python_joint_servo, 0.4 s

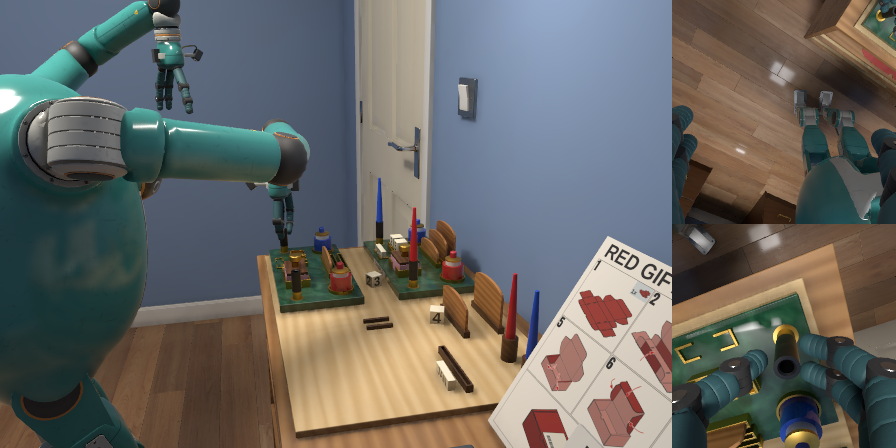R joints 83 19 -65 69 75 -91 19, 497 25 87, 0 0 -100, 71 71 0, 23, tips 0 -21 145, 12 20 146, -12 20 146. L joints 97 79 -50 112 -63 112 -27, 358 254 383, 0 -1 -100, 0 -100 1, 126, tips 0 75 145, 12 -74 147, -12 -74 147. Torso joints 485. Base. Camera -181 -1047 507, 59 75 -31, 78 -62 -3
right.servo_j([1.446, 0.336, -1.132, 1.213, 1.303, -1.596, 0.336])
right.gripper.move(0.023)
right.move_thumb(0.000, -0.021, 0.145)
right.move_index(0.012, 0.020, 0.146)
right.move_middle(-0.012, 0.020, 0.146)
left.servo_j([1.692, 1.371, -0.866, 1.947, -1.098, 1.949, -0.472])
left.gripper.move(0.126)
left.move_thumb(0.000, 0.075, 0.145)
left.move_index(0.012, -0.074, 0.147)
left.move_middle(-0.012, -0.074, 0.147)
torso.move(0.485)
base.move(0.000, 0.000, 0.000)

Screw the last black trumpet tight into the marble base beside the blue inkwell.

right.servo_j([1.470, 0.344, -1.171, 1.201, 1.341, -1.569, -0.565])
right.move_thumb(0.000, -0.020, 0.145)
right.move_index(0.012, 0.019, 0.146)
right.move_middle(-0.012, 0.019, 0.146)
